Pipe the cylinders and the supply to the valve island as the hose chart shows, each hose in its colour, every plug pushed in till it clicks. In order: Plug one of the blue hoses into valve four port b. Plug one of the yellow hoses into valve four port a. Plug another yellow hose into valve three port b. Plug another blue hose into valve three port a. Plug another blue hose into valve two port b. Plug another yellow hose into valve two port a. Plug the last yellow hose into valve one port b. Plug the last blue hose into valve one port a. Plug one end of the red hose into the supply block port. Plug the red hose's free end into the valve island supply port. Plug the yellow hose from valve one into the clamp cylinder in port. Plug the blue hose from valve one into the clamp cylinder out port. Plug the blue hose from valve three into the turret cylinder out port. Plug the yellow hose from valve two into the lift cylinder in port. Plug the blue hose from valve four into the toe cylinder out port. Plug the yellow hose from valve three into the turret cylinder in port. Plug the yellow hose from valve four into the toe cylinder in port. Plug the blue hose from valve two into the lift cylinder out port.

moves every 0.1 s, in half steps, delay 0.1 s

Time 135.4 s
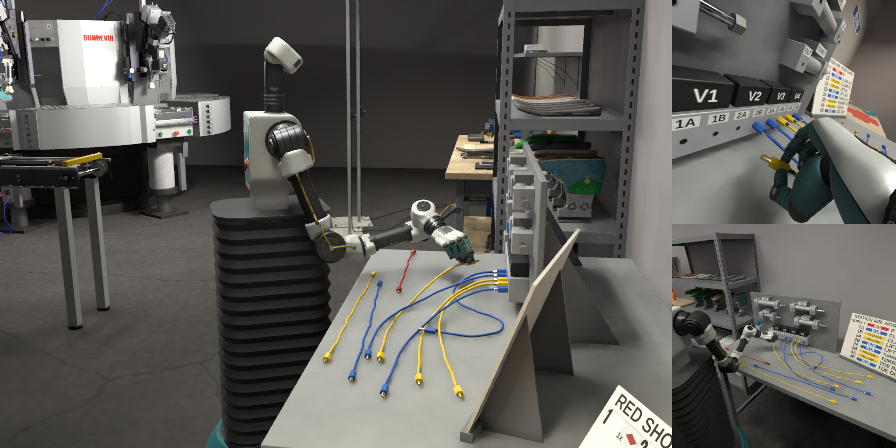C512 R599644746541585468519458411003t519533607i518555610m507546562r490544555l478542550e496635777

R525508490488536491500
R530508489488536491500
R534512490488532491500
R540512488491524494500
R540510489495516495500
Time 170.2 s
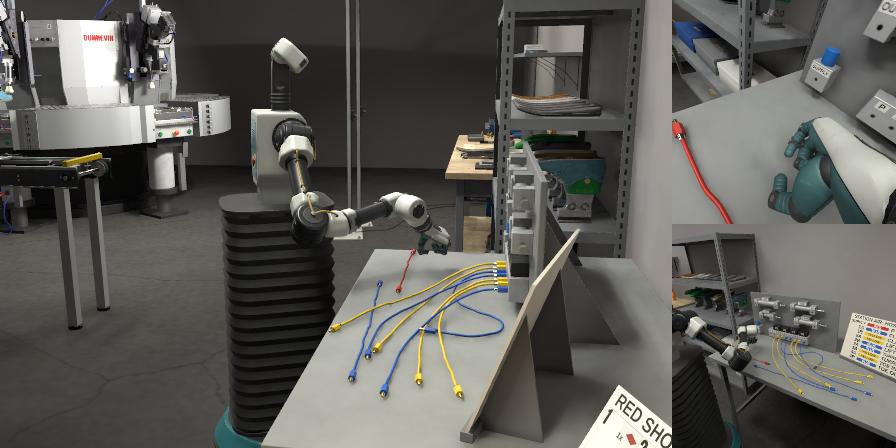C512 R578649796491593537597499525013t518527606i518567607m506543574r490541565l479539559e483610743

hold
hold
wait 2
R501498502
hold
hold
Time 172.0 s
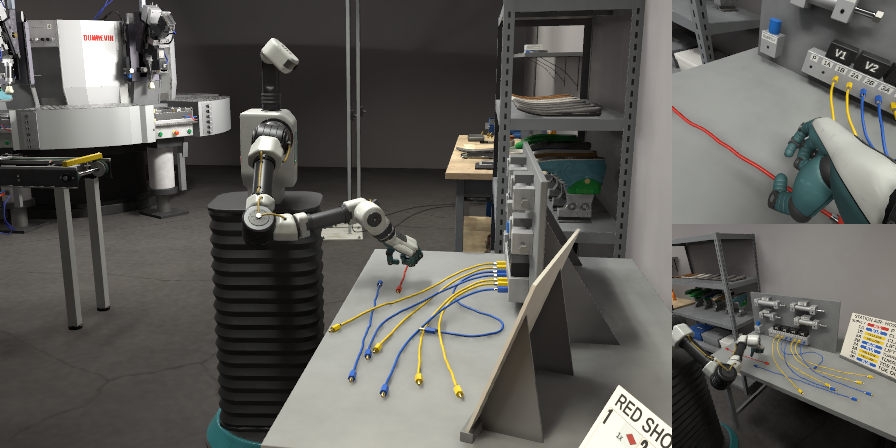C512 R547649763503593538600499495013t518527606i518567607m506543574r490541565l479539559e438611743

B491502455
B495502471
B498501487
hold
hold
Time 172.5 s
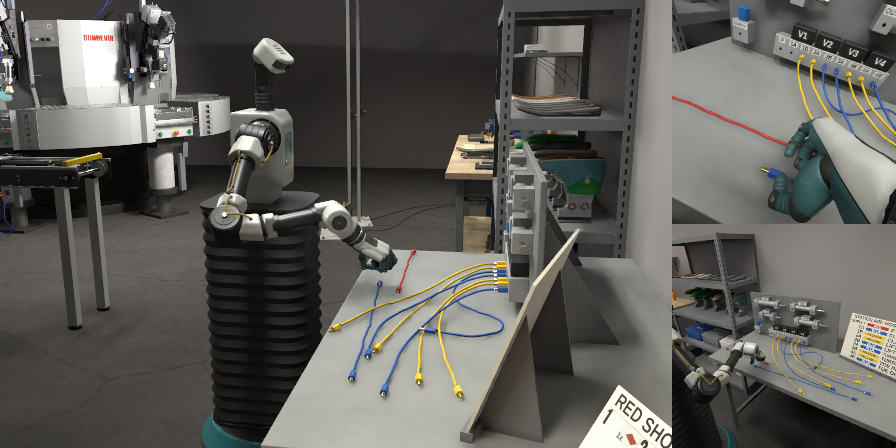C512 R533649754507593537599499483013t518527606i518567607m506543574r490541565l479539559e425611746

hold
hold
hold
R501518502
R502538500500498500500
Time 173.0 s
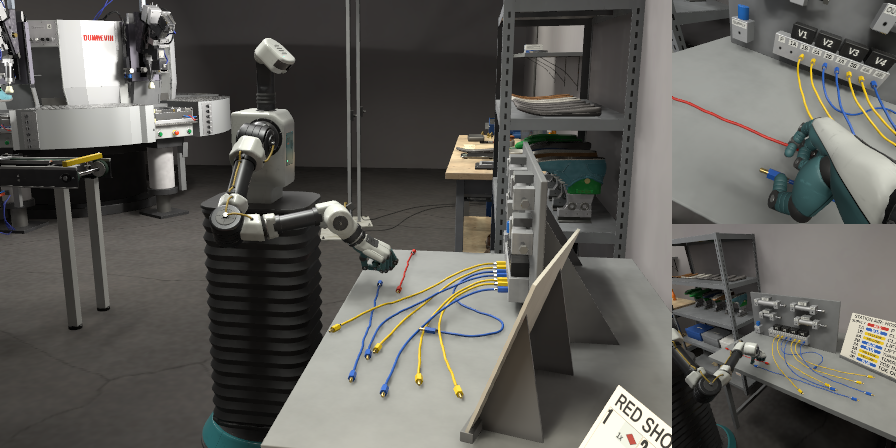C512 R533650753507593537599500483013t518527606i518567607m506543574r490541565l479539559e426611745

R502548499500496502500
R502544499
R501538502
R501526502
R501512502
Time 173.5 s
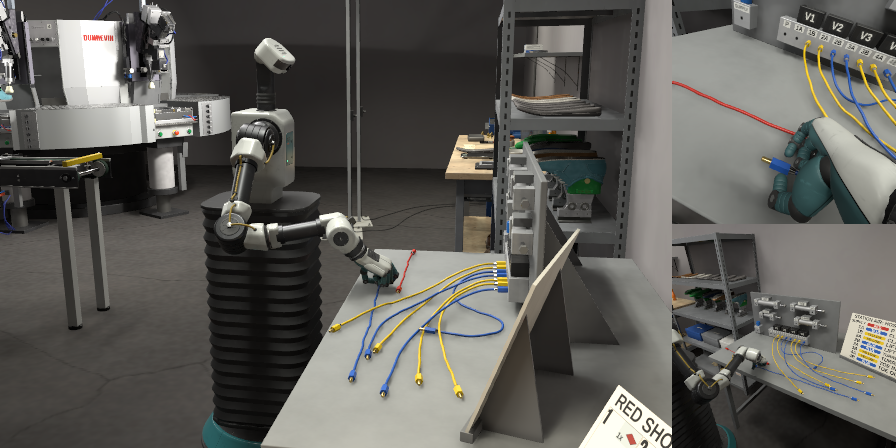C512 R534661753505593537599500485013t518527606i518567607m506543574r490541565l479539559e428619753

hold
R500502502
Rt499500501
Rt499505501i500496501
hold
Ri500495500
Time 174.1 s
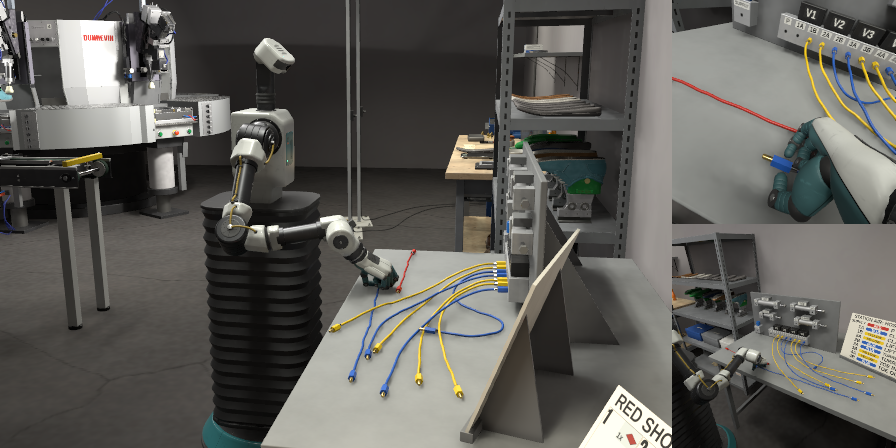C512 R534662753506593537599500485010t518530606i518565608m506543574r490541565l479539559e428620754

R500502502i501495500
Ri501495500
Rt499502500i500498500
Rt500505497i501494496m500500499r500500499l500500499
Rt501513493i502487492m500500497r500500497l500500497
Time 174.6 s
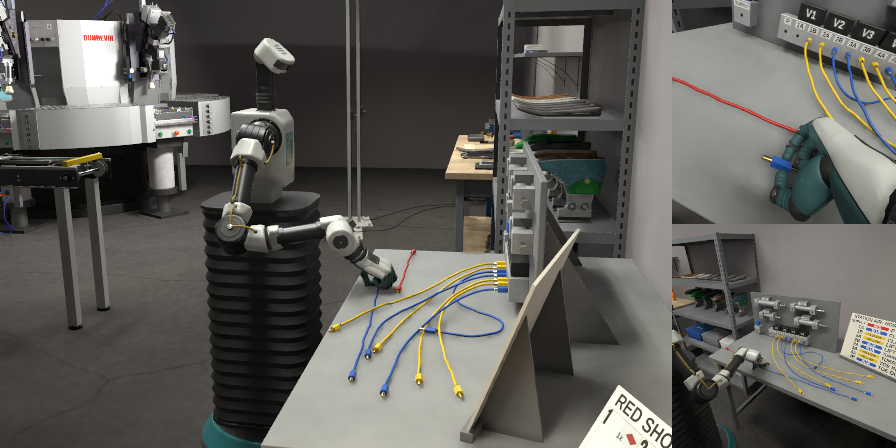C512 R534662753506593537599500485004t518532606i518560608m506543574r490541565l479539559e428620754

Rt502518489i504482488
Ri504483490m500500497r500500497l501500497
Rt502519490i503483491m500500497r500500497l501501498
Rm500500497l501501498
Rm500500497r500500497l500500498
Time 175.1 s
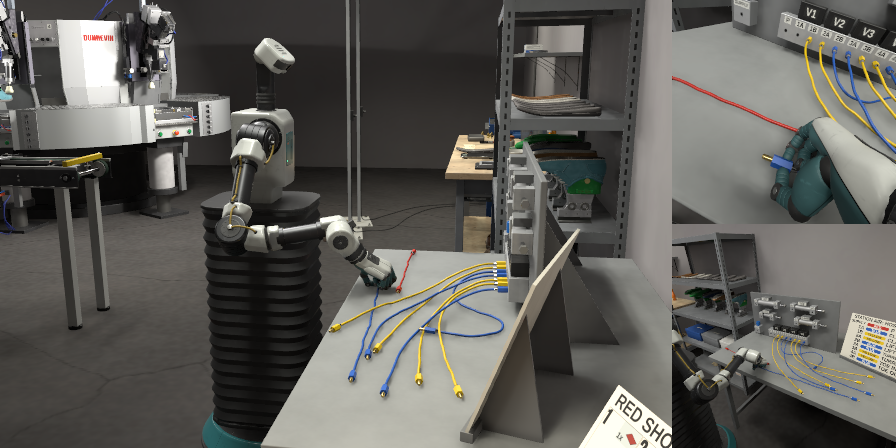C512 R534662753506593537599500485001t518535605i519558606m506543569r490541561l479540555e428620754

Rt502519489i503482489m500500497l500500498
hold
R501494502m500500497r500501498l500501498
R501486502
R501476502t502517490i503484491m500501498r500501498
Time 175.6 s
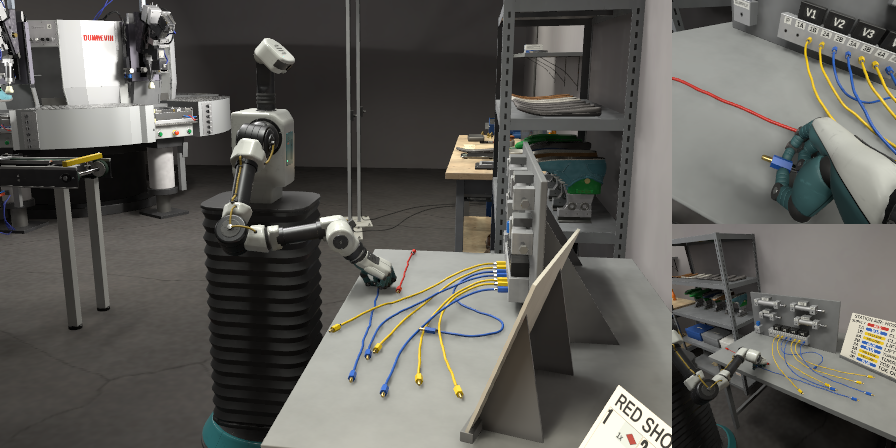C512 R534662753505593537599500485001t518535606i519558607m506543565r490541558l478541552e428620754

R501472502t502513493i502487494m500501498r500501498l500501499
R504468507t501508495i501492496l500501498
R509466513i500492496m500501499r499501499l500501499
R512462518r499501499
R516460518
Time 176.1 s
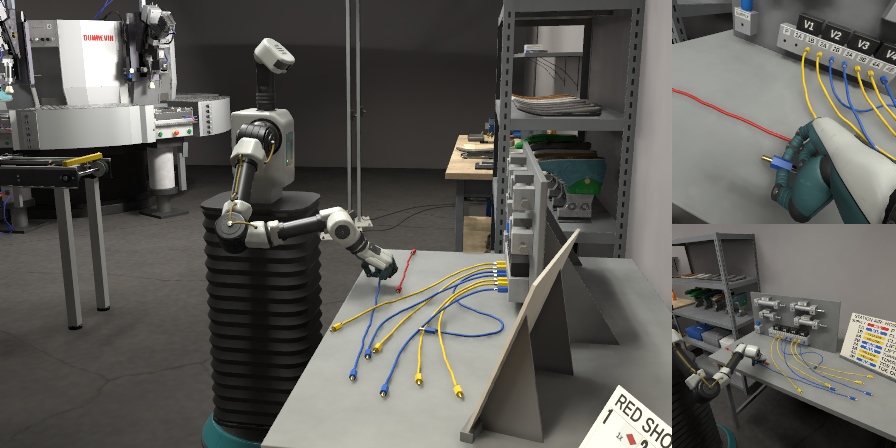C512 R535655754506593537599500485002t518534606i518558607m506545562r490542555l478542550e428618751

R517456521
R517454521
R511468515
hold
hold
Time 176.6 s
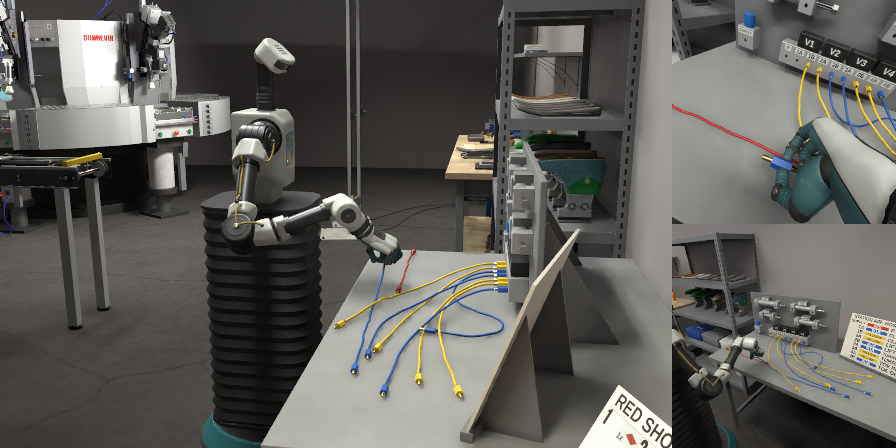C512 R538646758506593537599500485002t518534606i518558607m506545562r490543555l478542550e433619752

hold
hold
hold
hold
hold
hold
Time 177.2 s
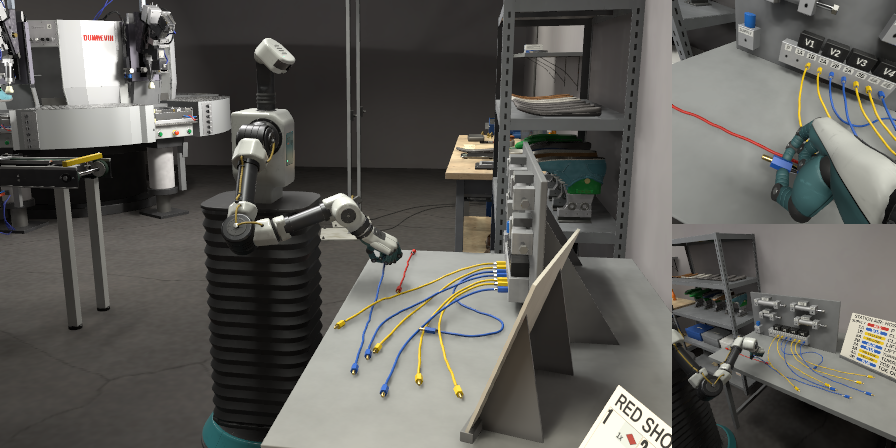C512 R538646758505593537599500485002t518534606i518558607m506545562r490543555l478542550e433619752

B500501504
B501504514
B502507528
R503496505 B503510541
B503512551
B504515560
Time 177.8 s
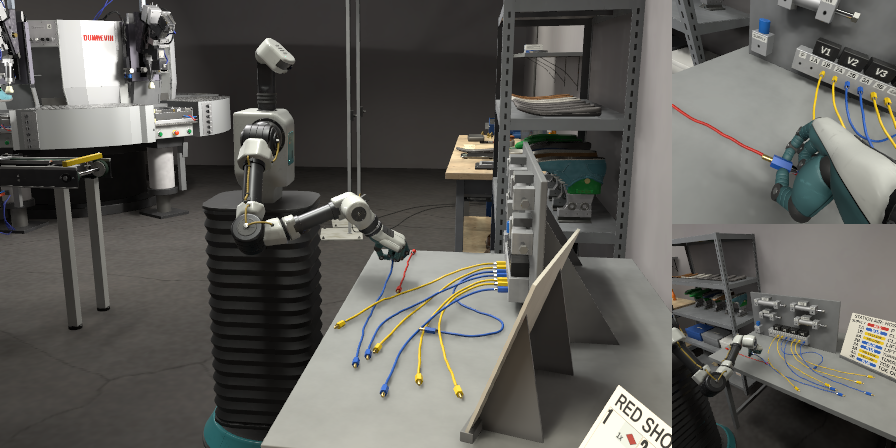C512 R546645768503593538600500493002t518534606i518558607m506545562r490543555l478542550e442619754

B504517568
B504518573
B504518576
B504518576
B504518573
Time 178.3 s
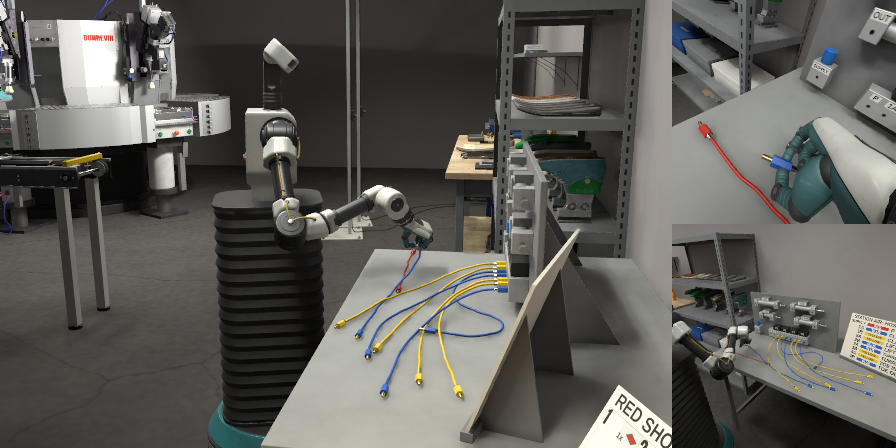C512 R568645805493593537598500518002t518534606i518558607m506545562r490543555l478542550e471619764

B504517569
B503515561
B503513552
R498496501500500498500 B503510539
Rt501509495i501493497r500500501 B502506527
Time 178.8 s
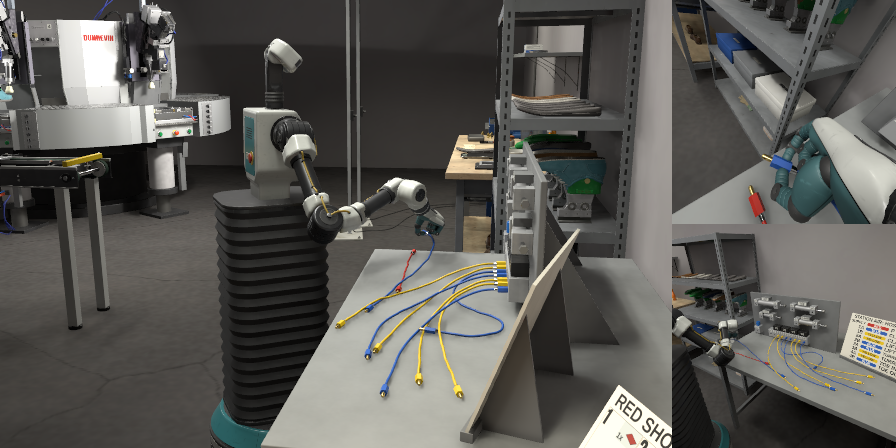C512 R580645847484593534590500543002t518534606i518558607m506545562r490543555l478542550e497619783

B501503515
hold
hold
hold
hold
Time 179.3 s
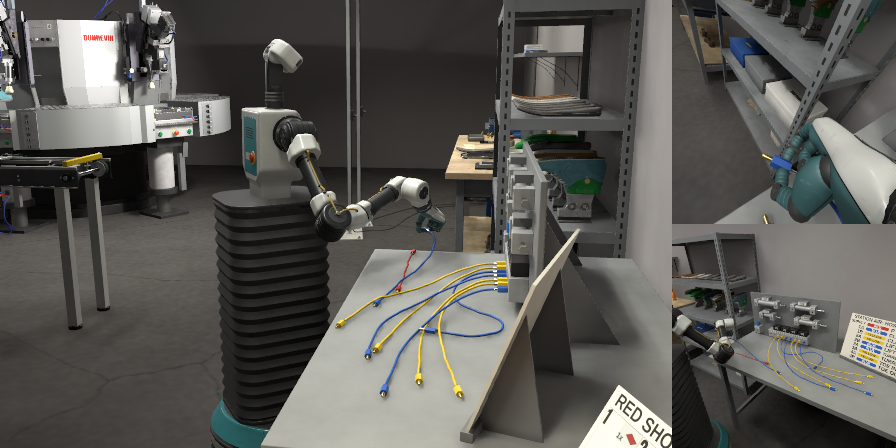C512 R580646853483593533589500546002t518534606i518558607m506545562r490543556l478542550e499619785

hold
hold
hold
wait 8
Rt501507497i502492496
hold
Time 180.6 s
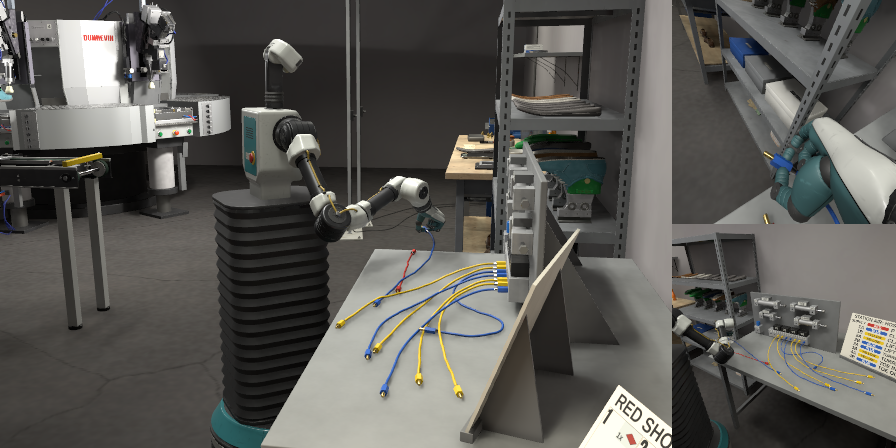C512 R580645853483593533589500546002t519535605i518558608m506545562r490543556l478542550e499619785

hold
hold
hold
hold
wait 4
R506498477498514501500
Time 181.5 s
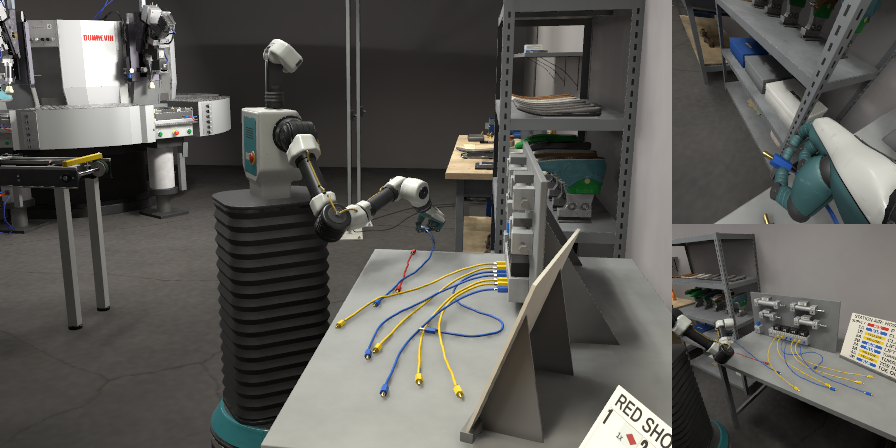C512 R580645853483593533589500546002t519535605i519558608m506545562r490543556l478542550e499619785

R512498453495530505500
R516500444492536506500
R517502449493538504500
R520504455493538504500
R521504458493538504500t501509496i501490495
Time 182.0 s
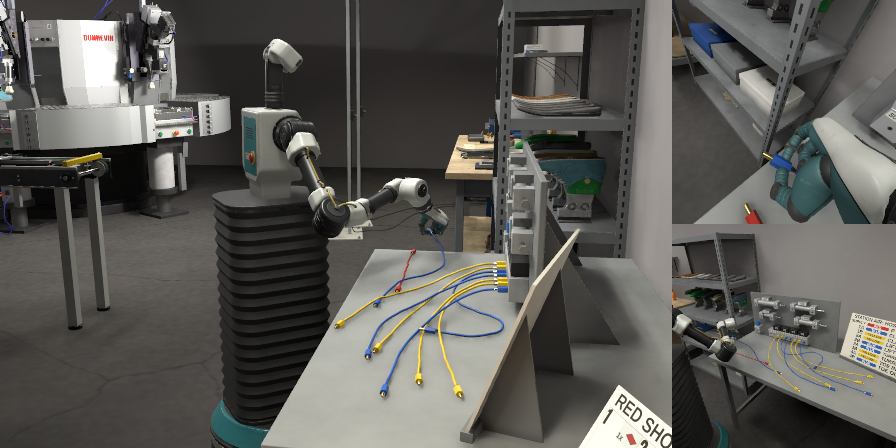C512 R584646842488594533597504524002t519535605i519558608m506545562r490543556l478542550e498613778

R521504460491538504500t501508496i501491495
R520506462491538502500
R521506464491536502500t501510495i502490494
R521506464491536502500t500509496r500501499
R521506464491536502500i501490495
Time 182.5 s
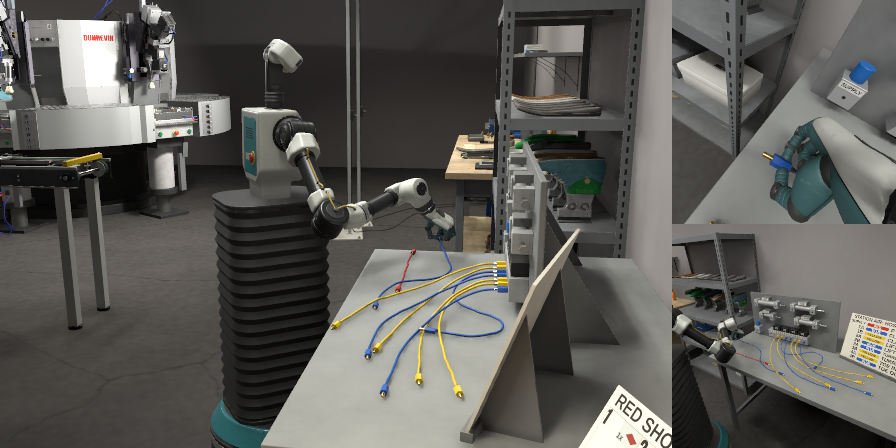C512 R591648830496596529599508486002t519535605i521558608m506545562r490543556l478542550e498617782

R521506466492538500500t501508496i499491495
R523506467492538500500t502510495i499490494
R523506467490538499500t503512494i501488493
R523508465490536498500t502511495i502489494
R521508466488536497500t502512494i502488493
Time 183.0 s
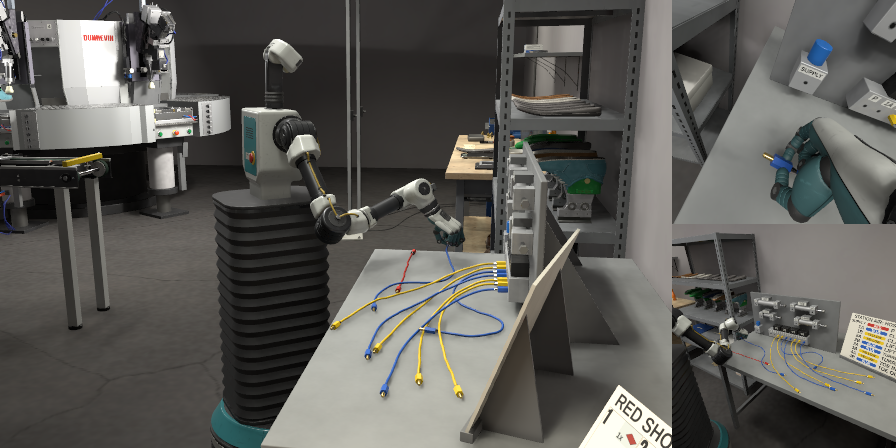C512 R597650821504597523590507456002t519535606i519558607m506545562r490544555l478542550e500623790

R521506464488536497500t502511494
R523504467489538495500t502512494
R523506465489536493500t502511495
R521506464487536493500t502512494i497488492
R521506460487536493500t503511494
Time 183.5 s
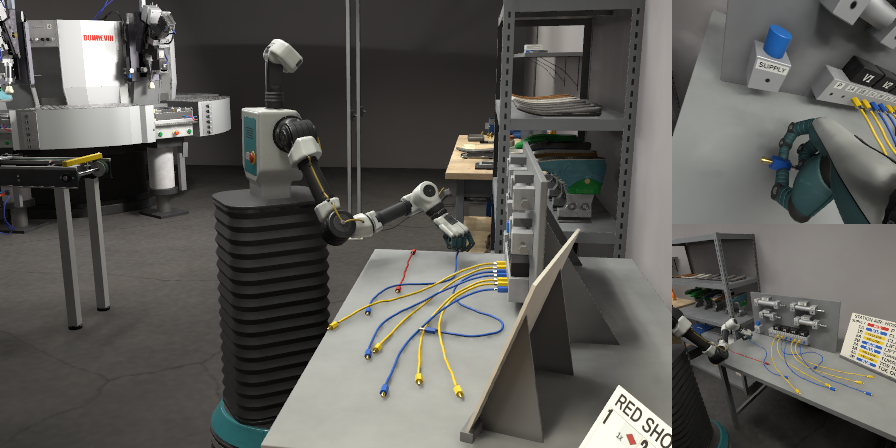C512 R603653811513598511570499429001t518535606i524557607m506545562r490544555l478542550e504627801

R520504462485534492500t503509496i497491494
R519502459486534490500t503508496i500492495
R517502457486534488500t502509496
R514500452485534488500t501508496i501492496
R510496451483532487500
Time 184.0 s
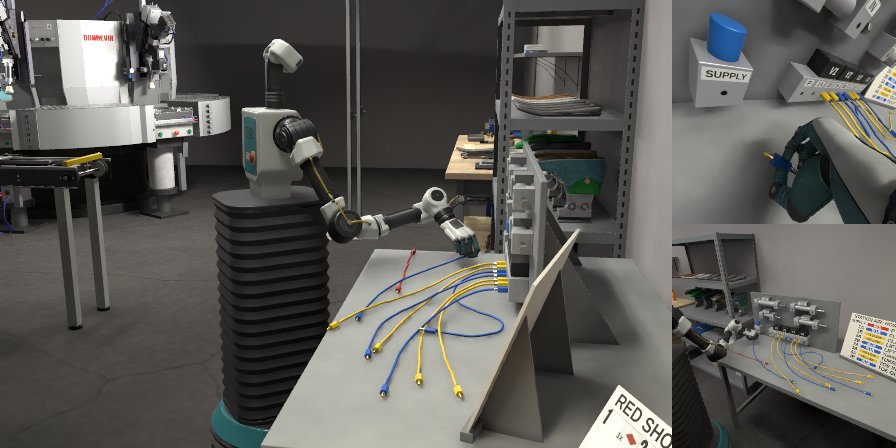C512 R610655798523597492541483410002t520534606i520558607m506545562r490544555l478542550e510627811

R503494449483532487500
R499490448481530485500
R493486445481530485500
R490482442479528484500
R487480439479528484500
